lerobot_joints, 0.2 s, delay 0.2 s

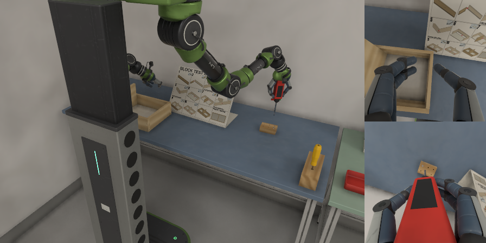R joints 17 38 69 -25 -75 -136, 702 -455 246, 5 3 -100, -49 87 0, 35, tips 0 -26 144, 12 26 146, -12 26 146. L joints 9 -14 127 44 -81 73, 505 202 237, 66 4 -75, 4 -100 -2, 34, tips 0 26 145, 12 -25 147, -12 -25 147. Torso joints 697. Base. Camera -776 -727 905, 75 44 -50, 50 -87 -1
{"right_j1.pos": 17.4, "right_j2.pos": 38.3, "right_j3.pos": 68.6, "right_j4.pos": -24.7, "right_j5.pos": -75.2, "right_j6.pos": -136.1, "right_grip.pos": 28, "right_thumb_x.pos": 0.0, "right_thumb_y.pos": -26.0, "right_thumb_z.pos": 143.6, "right_index_x.pos": 11.5, "right_index_y.pos": 25.8, "right_index_z.pos": 145.8, "right_middle_x.pos": -11.5, "right_middle_y.pos": 26.2, "right_middle_z.pos": 146.1, "left_j1.pos": 9.0, "left_j2.pos": -13.9, "left_j3.pos": 127.2, "left_j4.pos": 44.1, "left_j5.pos": -80.7, "left_j6.pos": 73.1, "left_grip.pos": 27, "left_thumb_x.pos": 0.0, "left_thumb_y.pos": 25.8, "left_thumb_z.pos": 145.0, "left_index_x.pos": 11.5, "left_index_y.pos": -25.1, "left_index_z.pos": 146.5, "left_middle_x.pos": -11.5, "left_middle_y.pos": -24.7, "left_middle_z.pos": 146.6, "t1.pos": 697.4, "forward.pos": 0.0, "left.pos": 0.0, "turn_left.pos": 0.0}

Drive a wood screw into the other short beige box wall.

{"right_j1.pos": 17.7, "right_j2.pos": 38.3, "right_j3.pos": 65.7, "right_j4.pos": -25.0, "right_j5.pos": -72.5, "right_j6.pos": -135.1, "right_grip.pos": 16, "right_thumb_x.pos": 0.0, "right_thumb_y.pos": 13.9, "right_thumb_z.pos": 122.6, "right_index_x.pos": 11.5, "right_index_y.pos": -8.2, "right_index_z.pos": 130.9, "right_middle_x.pos": -11.5, "right_middle_y.pos": -7.6, "right_middle_z.pos": 132.7, "left_j1.pos": 9.1, "left_j2.pos": -13.9, "left_j3.pos": 127.2, "left_j4.pos": 44.1, "left_j5.pos": -80.7, "left_j6.pos": 73.0, "left_grip.pos": 27, "left_thumb_x.pos": 0.0, "left_thumb_y.pos": 25.9, "left_thumb_z.pos": 144.9, "left_index_x.pos": 11.5, "left_index_y.pos": -25.2, "left_index_z.pos": 146.5, "left_middle_x.pos": -11.5, "left_middle_y.pos": -24.5, "left_middle_z.pos": 146.5, "t1.pos": 697.5, "forward.pos": -0.1, "left.pos": 0.3, "turn_left.pos": 0.0}
